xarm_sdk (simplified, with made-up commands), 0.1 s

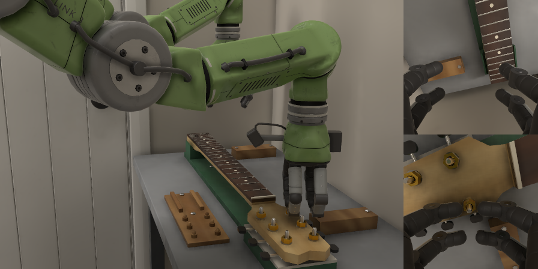R 476 -47 914, 0 -1 -100, 30 96 -1, 15, tips 18 -16 131, 18 15 131, -18 13 130, -18 -13 130. L 482 412 1014, 0 0 -100, -97 26 0, 66, tips 19 41 146, 18 -41 146, -18 -41 146, -18 41 146. Base. Camera 159 -706 1222, 22 94 -24, 97 -23 0
right.set_servo_cartesian([476.2, -46.6, 913.5, -179.7, -0.1, 162.8])
right.set_gripper_position(101)
right.move_thumb(18.3, -15.8, 131.1)
right.move_index(18.4, 15.2, 131.1)
right.move_middle(-18.4, 12.9, 129.6)
right.move_ring(-18.4, -13.1, 130.0)
left.set_servo_cartesian([482.1, 412.4, 1014.5, -180.0, 0.1, -105.0])
left.set_gripper_position(444)
left.move_thumb(18.6, 40.8, 146.0)
left.move_index(18.4, -41.0, 146.5)
left.move_middle(-18.4, -41.2, 146.3)
left.move_ring(-18.4, 40.9, 146.3)
base.move(0.0, 0.0, 0.0)

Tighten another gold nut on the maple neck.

right.set_servo_cartesian([476.0, -46.4, 915.9, -179.7, -0.1, 162.8])
right.set_gripper_position(96)
right.move_thumb(18.0, -15.4, 131.0)
right.move_index(18.4, 16.1, 131.1)
right.move_middle(-18.4, 14.6, 129.8)
right.move_ring(-18.4, -13.9, 130.3)
left.set_servo_cartesian([482.1, 412.4, 1014.4, -180.0, 0.0, -105.0])
left.set_gripper_position(448)
left.move_thumb(18.6, 40.9, 146.1)
left.move_index(18.4, -41.8, 146.5)
left.move_middle(-18.4, -42.0, 146.3)
left.move_ring(-18.4, 41.8, 146.3)
base.move(0.2, 0.1, 0.0)
